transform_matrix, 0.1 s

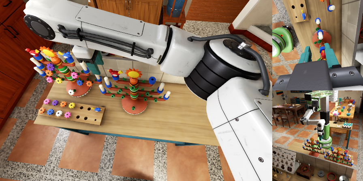R 716 454 368, 0 -1 -100, 97 23 -1, 38. Base. Head 20 63. Camera 502 217 720, 43 16 -89, 34 -94 0
matrix: -0.225 0.974 -0.003 0.716 0.974 0.225 -0.011 0.454 -0.009 -0.006 -1.000 0.368; gripper: 0.038
base: 0.000 0.000 0.000
head: 0.352 1.100

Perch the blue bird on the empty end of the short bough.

matrix: -0.218 0.976 0.003 0.692 0.976 0.218 -0.005 0.478 -0.006 0.001 -1.000 0.329
